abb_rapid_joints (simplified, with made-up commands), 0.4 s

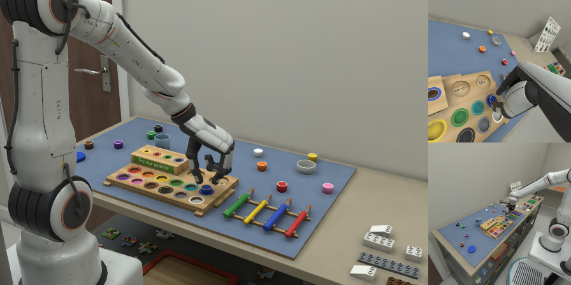R joints 4 0 129 -55 46 74, 516 -107 73, -5 8 -100, 52 -85 -9, 9, tips 21 44 176, 22 87 178, 9 62 105, -14 57 93, -30 56 85. Torso joints 493. Base. Camera -509 -580 677, 84 37 -41, 41 -91 1
MoveAbsJ [3.7,0.3,129.4,-54.8,45.6,74.2], v10, fine, tool0;
g_MoveTo 8.8;
Set_thumb [21.4,44.2,176.3];
Set_index [22.2,86.8,178.3];
Set_middle [8.9,61.9,105.1];
Set_ring [-14.1,57.1,93.5];
Set_little [-30.3,55.6,84.5];
Set_torso [493.3];
Set_base [0.0,0.0,0.0];

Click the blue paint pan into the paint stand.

MoveAbsJ [3.6,0.6,129.8,-55.4,45.0,75.2], v20, fine, tool0;
g_MoveTo 0.0;
Set_thumb [21.5,50.1,176.3];
Set_index [22.4,79.0,178.4];
Set_middle [8.3,62.2,105.7];
Set_ring [-14.2,57.2,93.6];
Set_little [-29.9,55.6,84.5];
Set_base [0.1,0.0,0.0];
